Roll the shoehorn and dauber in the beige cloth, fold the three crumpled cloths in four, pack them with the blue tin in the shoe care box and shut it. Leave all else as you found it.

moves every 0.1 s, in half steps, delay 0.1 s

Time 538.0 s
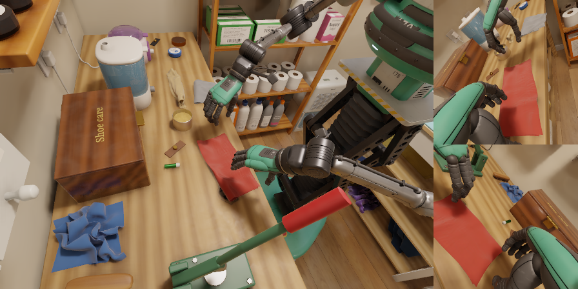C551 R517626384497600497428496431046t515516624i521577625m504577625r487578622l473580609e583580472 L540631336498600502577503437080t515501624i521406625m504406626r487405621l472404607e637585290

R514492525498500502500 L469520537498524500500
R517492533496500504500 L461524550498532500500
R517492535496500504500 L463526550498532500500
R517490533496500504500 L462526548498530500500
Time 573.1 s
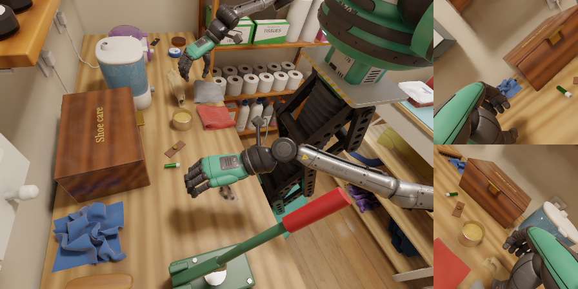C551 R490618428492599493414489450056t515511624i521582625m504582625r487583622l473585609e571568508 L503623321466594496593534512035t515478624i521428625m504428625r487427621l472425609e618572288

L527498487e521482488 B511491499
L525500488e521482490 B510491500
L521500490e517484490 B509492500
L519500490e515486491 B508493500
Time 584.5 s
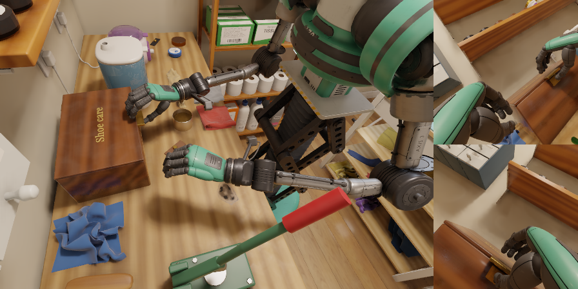C551 R454617369434558452453418466036t515521625i521572625m504573626r487573622l473575609e561613454 L485618329427567512566574489009t515465625i521441625m504441625r487440621l472438610e619605318

hold
hold
L479478508500498496500t500494500i500505500m500505500r500505500l500506500
L457456514501496490500
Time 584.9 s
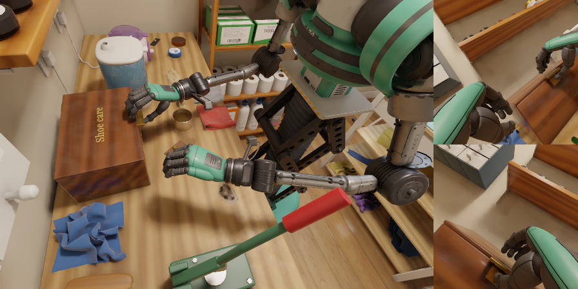C551 R454617369434558452453418466036t515521625i521572625m504573626r487573622l473575609e561613454 L485618329427567512567574489009t515465625i521441625m504441625r487440621l472438610e618607321

R500500502 L443442517501492486500t500494500i500506500m500505500r500505500l500506500
L443444517501492486500t500495500i500505500m500505500r500505500l501505500e416520550
L443444517501492486500t500494498i500503499m500501499r500504500e417506512
L447446515501494488500t502482493i499510496m500505498e425496489
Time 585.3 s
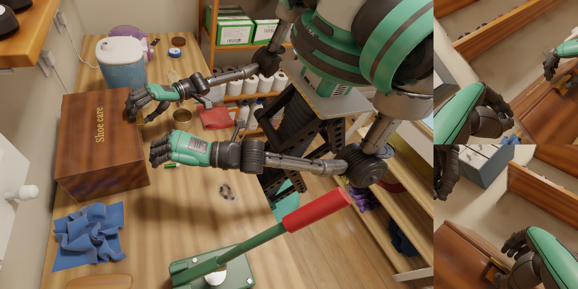C551 R453617370434558452453418467036t515521625i521572625m504573626r487573622l473575609e561613454 L474607333433573510573568492000t515459625i521447626m504447625r487447622l472446610e601612333

L467464509501496492500t504468484i498518492m501508496e449494491
Lt503476489i499515494m501506497
L500498502t502487495i498510496m500503499
Lt500498499i497504498m499500500
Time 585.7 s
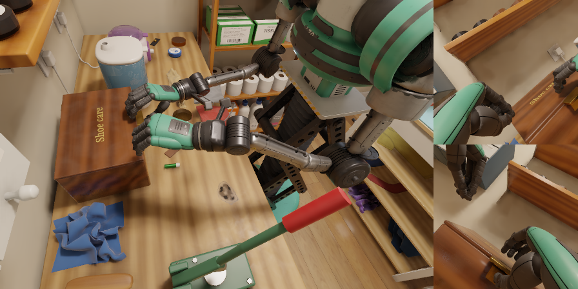C551 R453617369434558452453418466036t515521625i521572625m504573626r487573622l473575609e561613454 L468601334437577509577564495000t515452623i524448626m505449624r487449622l473447610e595611332

Lt500502500i498502499m499499500
hold
L494502501
L466502499499496494500e463492488
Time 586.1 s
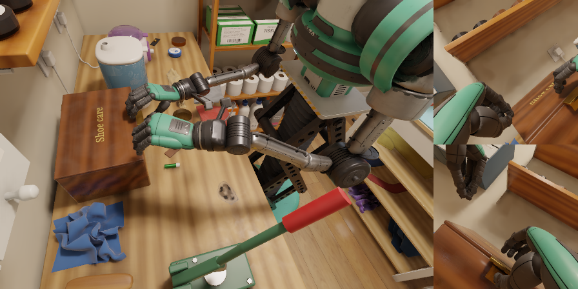C551 R454617369434558452453418466036t515521625i521572625m504573626r487573622l473575609e561613454 L468601334436577509577564495000t514455623i522447626m503448624r487449622l473447610e594611332

L434500500501494486500i500502499e427482473
L413498498502492482500m501501500e406470465
L409500497502490482500e405462469
L411500496502490484500e408458481
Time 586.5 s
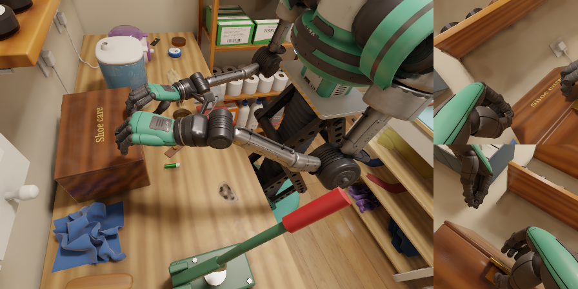C551 R454617369434558452453418466036t515521625i521572625m504573626r487573622l473575609e561613454 L455602334444582507582557498000t514455623i522447626m504448625r487449622l473447610e578606326

L411500498502490484500e408450483
L412500502502492484500e408440481
L413500498500492484500t500499499e412432480
L419514494501494490500e426438487
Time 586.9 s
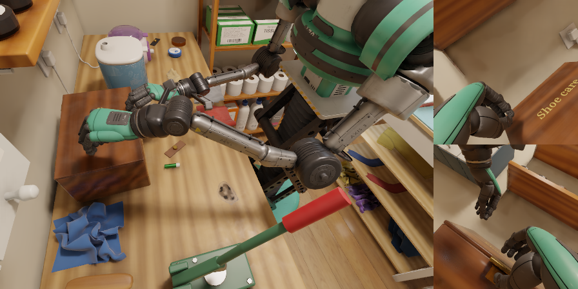C551 R454617369434558452453418467036t515521625i521572625m504573626r487573622l473575609e561613454 L438602334453588505588547504000t514456623i522447626m504448625r487449622l473447610e560595322

L427528491e441444494
L431536489e448448501
L435532488e447448513
L457522492
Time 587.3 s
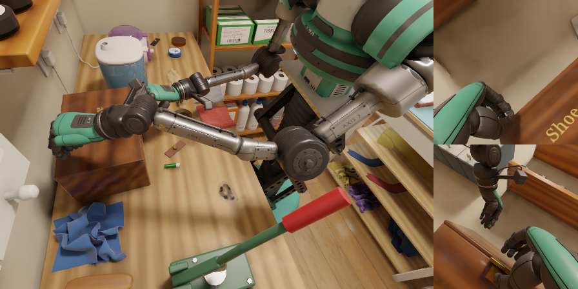C551 R454617369434558452453418466036t515521625i521572625m504573626r487573622l473575609e561613454 L423608332456590504590544505000t514456623i522447626m504449625r487449622l473447610e548584323

hold
L500502500
hold
hold
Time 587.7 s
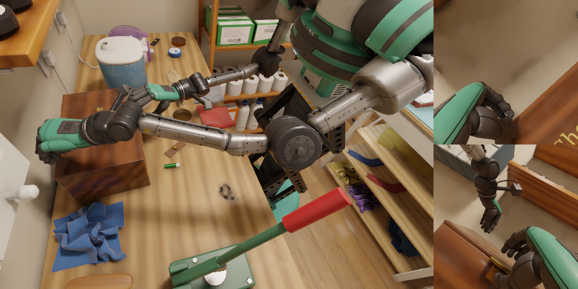C551 R454617369434558452453418467036t515521625i521572625m504573626r487573622l473575609e561613454 L419610332456590504590544505000t514456623i522447626m504449625r487449622l473447610e547582324

hold
Li499503500
R500500500
L500500502t500498500
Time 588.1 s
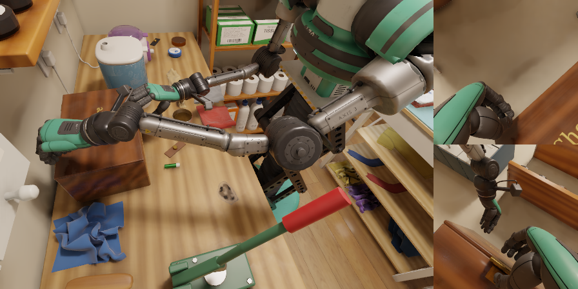C551 R454617369434558452453418466036t515521625i521572625m504573626r487573622l473575609e561613454 L419610332456590504590544506000t514456623i522447626m504449625r487449622l473447610e547582324

hold
Li500502499
hold
hold
L500514500
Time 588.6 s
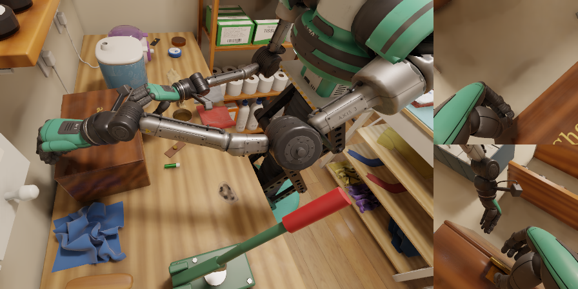C551 R454617369434558452453418466036t515521625i521572625m504573626r487573622l473575609e561613454 L419610332456590504590544506000t514456623i522447626m504449625r487449622l473447610e547582324

L500528500
L502532500
L500520500
L500514500
